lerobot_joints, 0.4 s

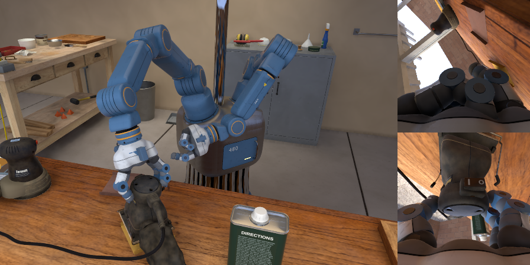R joints 39 34 -2 65 6 58 -150, 505 -554 162, 35 12 -93, -23 97 4, 68, tips 0 -48 115, 15 44 117, -18 42 118. L joints -32 68 16 100 -67 -37 -20, 312 -381 121, -12 -96 -24, 52 15 -84, 0, tips 0 20 119, 15 12 50, -15 12 50. Torso joints 154. Camera 1096 -740 613, -78 44 -45, 49 87 1
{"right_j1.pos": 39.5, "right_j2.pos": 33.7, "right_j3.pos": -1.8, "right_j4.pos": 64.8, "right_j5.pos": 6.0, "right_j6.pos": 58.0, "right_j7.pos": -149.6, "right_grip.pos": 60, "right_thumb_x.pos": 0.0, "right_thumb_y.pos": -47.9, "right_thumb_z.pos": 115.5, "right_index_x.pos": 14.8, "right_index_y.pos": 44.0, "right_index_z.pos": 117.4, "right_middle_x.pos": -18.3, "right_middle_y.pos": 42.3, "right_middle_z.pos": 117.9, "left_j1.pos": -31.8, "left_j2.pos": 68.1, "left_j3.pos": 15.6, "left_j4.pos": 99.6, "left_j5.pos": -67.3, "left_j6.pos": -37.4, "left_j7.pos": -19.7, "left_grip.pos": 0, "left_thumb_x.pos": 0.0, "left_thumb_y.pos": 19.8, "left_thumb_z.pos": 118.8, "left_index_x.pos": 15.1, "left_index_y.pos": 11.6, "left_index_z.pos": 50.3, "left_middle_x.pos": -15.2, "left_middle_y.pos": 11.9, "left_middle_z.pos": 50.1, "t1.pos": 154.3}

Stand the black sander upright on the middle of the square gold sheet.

{"right_j1.pos": 39.6, "right_j2.pos": 33.1, "right_j3.pos": -1.5, "right_j4.pos": 65.1, "right_j5.pos": 6.2, "right_j6.pos": 58.1, "right_j7.pos": -150.2, "right_grip.pos": 47, "right_thumb_x.pos": 0.0, "right_thumb_y.pos": -26.1, "right_thumb_z.pos": 111.2, "right_index_x.pos": 12.1, "right_index_y.pos": 24.9, "right_index_z.pos": 113.3, "right_middle_x.pos": -15.5, "right_middle_y.pos": 24.4, "right_middle_z.pos": 113.8, "left_j1.pos": -31.7, "left_j2.pos": 67.6, "left_j3.pos": 15.6, "left_j4.pos": 100.3, "left_j5.pos": -66.8, "left_j6.pos": -37.6, "left_j7.pos": -20.2, "left_grip.pos": 2, "left_thumb_x.pos": 0.0, "left_thumb_y.pos": 20.4, "left_thumb_z.pos": 118.6, "left_index_x.pos": 14.1, "left_index_y.pos": -6.2, "left_index_z.pos": 31.9, "left_middle_x.pos": -15.1, "left_middle_y.pos": -6.5, "left_middle_z.pos": 31.3, "t1.pos": 154.5}
